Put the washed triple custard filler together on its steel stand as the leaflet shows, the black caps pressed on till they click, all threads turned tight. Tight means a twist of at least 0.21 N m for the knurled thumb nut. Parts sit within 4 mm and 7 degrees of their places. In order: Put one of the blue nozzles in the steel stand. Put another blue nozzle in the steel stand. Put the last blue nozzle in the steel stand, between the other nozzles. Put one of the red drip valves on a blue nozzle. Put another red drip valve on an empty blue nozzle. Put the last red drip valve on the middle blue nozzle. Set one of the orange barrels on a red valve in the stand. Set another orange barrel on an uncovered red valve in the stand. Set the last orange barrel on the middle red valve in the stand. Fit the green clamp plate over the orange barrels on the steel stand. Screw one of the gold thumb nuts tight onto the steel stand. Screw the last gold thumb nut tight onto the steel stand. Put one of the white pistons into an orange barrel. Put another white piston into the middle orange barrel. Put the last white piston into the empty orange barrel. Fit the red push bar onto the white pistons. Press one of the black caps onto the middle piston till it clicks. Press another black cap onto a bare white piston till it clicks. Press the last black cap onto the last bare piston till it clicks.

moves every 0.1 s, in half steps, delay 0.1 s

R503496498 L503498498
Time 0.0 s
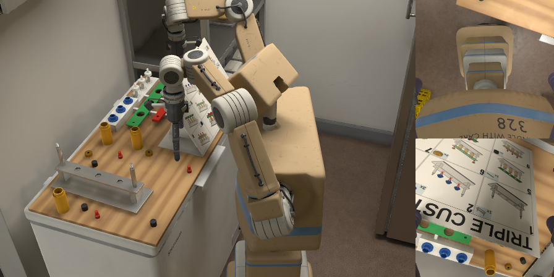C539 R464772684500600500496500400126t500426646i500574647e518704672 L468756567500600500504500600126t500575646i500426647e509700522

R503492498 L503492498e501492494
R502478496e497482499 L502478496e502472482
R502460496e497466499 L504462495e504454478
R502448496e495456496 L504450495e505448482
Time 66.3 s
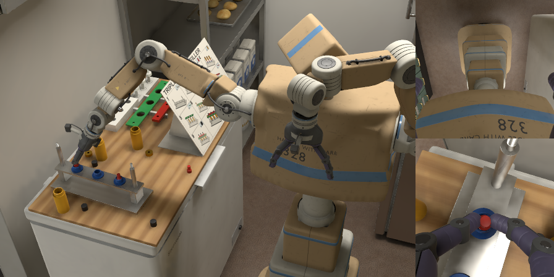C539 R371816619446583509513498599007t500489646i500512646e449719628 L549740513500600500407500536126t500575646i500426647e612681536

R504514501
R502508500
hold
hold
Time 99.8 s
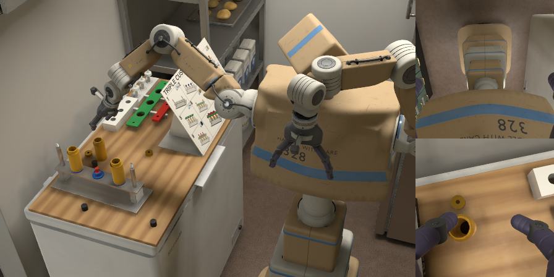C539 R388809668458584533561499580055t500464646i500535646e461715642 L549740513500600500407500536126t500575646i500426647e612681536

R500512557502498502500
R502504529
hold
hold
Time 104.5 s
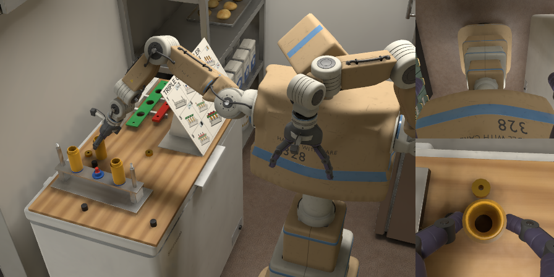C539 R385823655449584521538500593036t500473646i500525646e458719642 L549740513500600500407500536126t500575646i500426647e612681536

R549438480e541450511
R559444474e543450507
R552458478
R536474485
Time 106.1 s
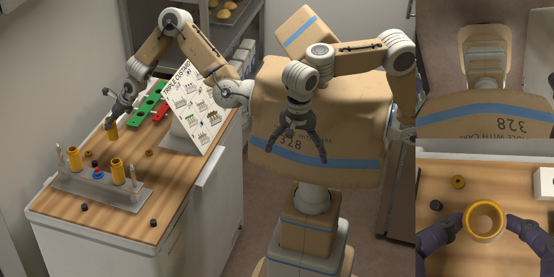C539 R397810669449584521538500593036t500473646i500525646e467707664 L547740533500600500407500536126t500575646i500426647e610681557

B451476500
B451476500
B454477500
B459479500
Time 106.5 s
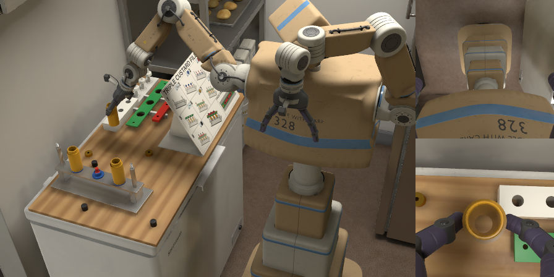C539 R395810691449584521538500593036t500473646i500525646e465707685 L546740555500600500407500536126t500575646i500426647e608681578

B466482500
B474487500
B484492500
hold
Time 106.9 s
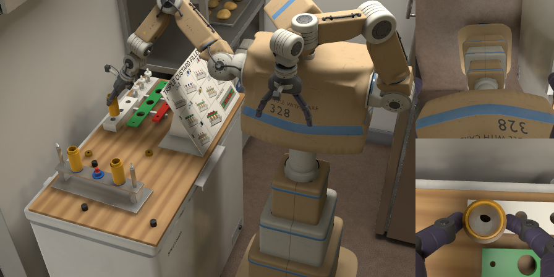C539 R394810704449584520538500593036t500473646i500525646e464707698 L544740569500600500407500536126t500575646i500426647e607681591

hold
hold
hold
hold
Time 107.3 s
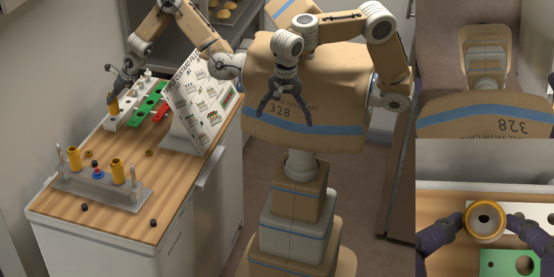C539 R393809703449584521538500593036t500473646i500525646e464707698 L544740567500600500407500536126t500575646i500426647e607681591

hold
hold
hold
R500492482500496500500
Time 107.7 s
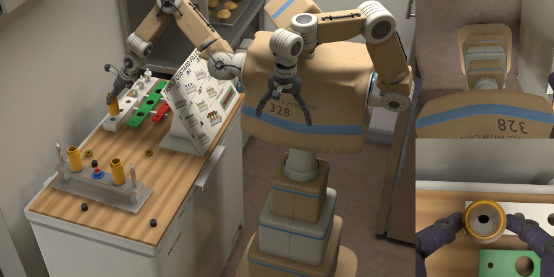C539 R393810704449584521538500593036t500473646i500525646e464707698 L544740568500600500407500536126t500575646i500426647e607681591

R496488460500490500500
R494484431500482500500
R495480411500474500500
R497478399500472500500
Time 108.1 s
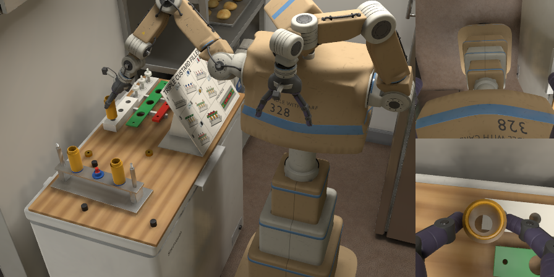C539 R392807690447584515526500596036t500473646i500525646e462705695 L544740568500600500407500536126t500575646i500426647e607681591

R498476395500472500500
R502478394498472500500
R507478393498470500500
R513478392500470502500
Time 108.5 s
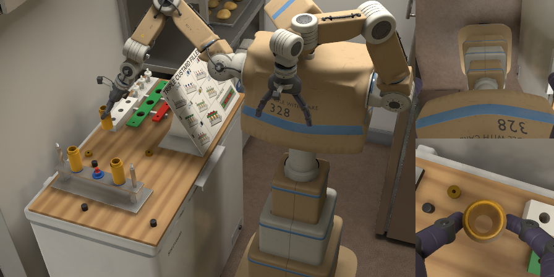C539 R392803668446584504506500600036t500473646i500525646e460703690 L544740568500600500407500536126t500575646i500426647e607681591

R516478395500472502500
R521478394498472500500
R524480397498472500500
R529480394500472500500
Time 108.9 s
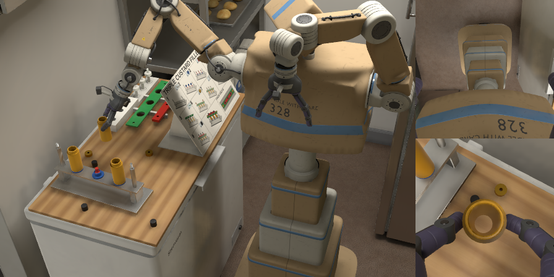C539 R395799645446584492486500599036t500473646i500525646e456702683 L544740568500600500407500536126t500575646i500426647e607681591

R532480398500472500500
R536480401498474500500
R538482408498476500500
R532484425498480500500
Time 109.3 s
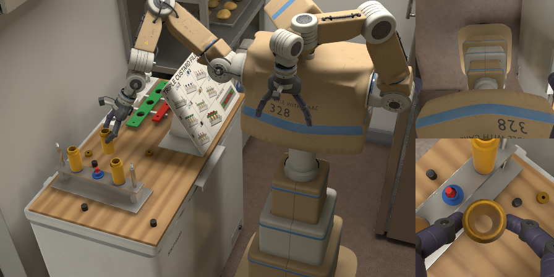C539 R402796624448584483468500595036t500473646i500525646e453701675 L544740568500600500407500536126t500575646i500426647e607681592

R525488448500486500500
R514492474500492500500
hold
R504496501498498500500
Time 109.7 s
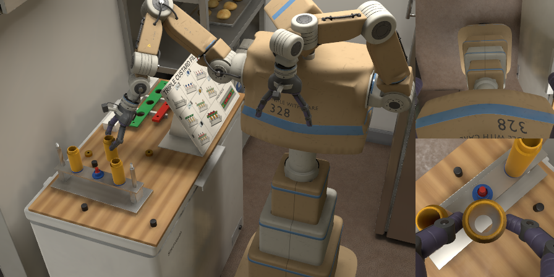C539 R405795617449584480462499592036t500473646i500525646e452700672 L544740568500600500407500536126t500575646i500426647e607681592

hold
hold
R487498493
R468500487
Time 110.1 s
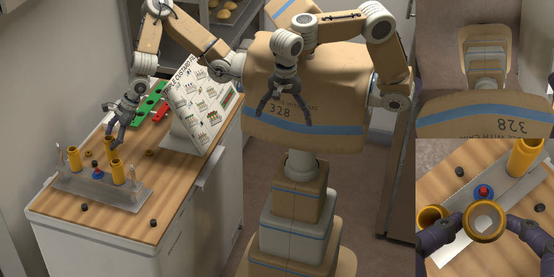C539 R404795616450584479461500592036t500473646i500525646e452701672 L544740568500600500407500536126t500575646i500426647e607681592

R453504480
R452504477
R455508480
R463514484
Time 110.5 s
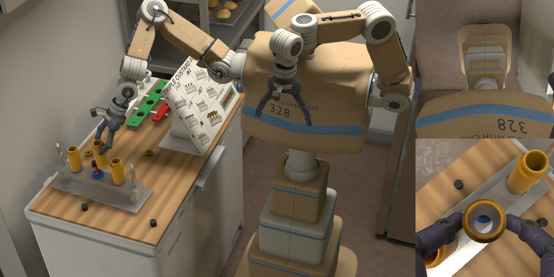C539 R394797612450584479461500592036t500473646i500525646e447705668 L544740568500600500407500536126t500575646i500426647e607681592

R481524492
R496530499
R504528501
R503524503
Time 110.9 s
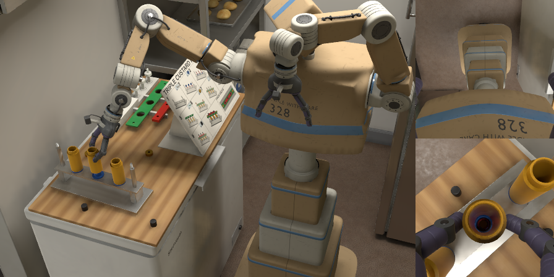C539 R391804611450584479461500592036t500473646i500525646e443710665 L544740568500600500407500536126t500575646i500426647e607681592

R504520501
R504518501
R502508500
hold
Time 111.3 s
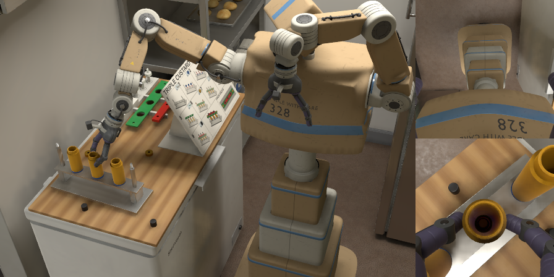C539 R391808610450584479461500592036t500473646i500525646e442712665 L544740568500600500407500536126t500575646i500426647e607681592

hold
R503498503t500511497i500486496
Rt500504499i500495499
Rt500499500i500501500
Rt500497500i500503500
Rt500495500i500505500
Rt500494500i500506500
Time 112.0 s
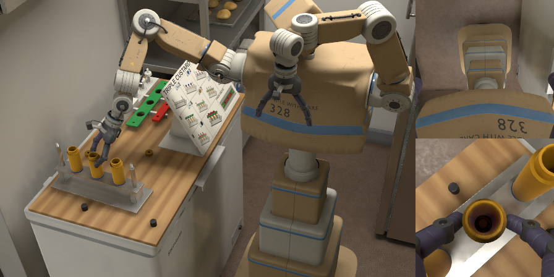C539 R391808611450584479461500592041t500471646i500528646e442713665 L544740568500600500407500536126t500575646i500426647e607681592

Rt500496500
hold
hold
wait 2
R502476500t500494500i500507500
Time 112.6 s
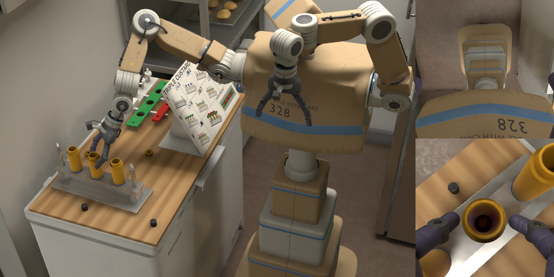C539 R391808611450584479461500592050t500466646i500533646e442713665 L544740568500600500407500536126t500575646i500426647e607681592

R504456501
R504434501
R505428507500504498500
R505444524501514496500
